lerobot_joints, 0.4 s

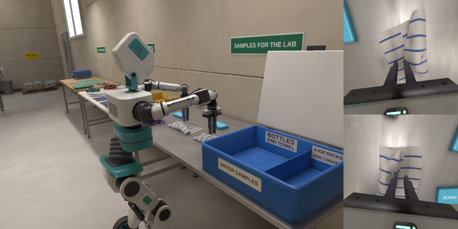R joints 103 24 -112 72 -73 79 -45, 559 -162 69, -1 0 -100, 100 -3 -1, 22. L joints 101 26 -109 65 -75 81 -55, 584 198 70, 0 0 -100, -100 2 0, 20. Torso joints 299. Base. Camera -485 -1424 687, 48 83 -28, 85 -52 -7
{"right_j1.pos": 103.1, "right_j2.pos": 24.4, "right_j3.pos": -112.0, "right_j4.pos": 71.9, "right_j5.pos": -72.9, "right_j6.pos": 78.8, "right_j7.pos": -45.0, "right_grip.pos": 17, "left_j1.pos": 100.6, "left_j2.pos": 25.8, "left_j3.pos": -109.0, "left_j4.pos": 65.1, "left_j5.pos": -75.1, "left_j6.pos": 81.3, "left_j7.pos": -54.8, "left_grip.pos": 15, "t1.pos": 299.1, "forward.pos": 0.0, "left.pos": 0.0, "turn_left.pos": 0.0}

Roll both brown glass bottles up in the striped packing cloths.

{"right_j1.pos": 105.6, "right_j2.pos": 24.4, "right_j3.pos": -113.0, "right_j4.pos": 72.4, "right_j5.pos": -71.2, "right_j6.pos": 79.2, "right_j7.pos": -45.2, "right_grip.pos": 15, "left_j1.pos": 102.0, "left_j2.pos": 25.8, "left_j3.pos": -108.5, "left_j4.pos": 65.0, "left_j5.pos": -74.5, "left_j6.pos": 82.9, "left_j7.pos": -54.8, "left_grip.pos": 15, "t1.pos": 299.0, "forward.pos": 0.0, "left.pos": 0.0, "turn_left.pos": 0.0}
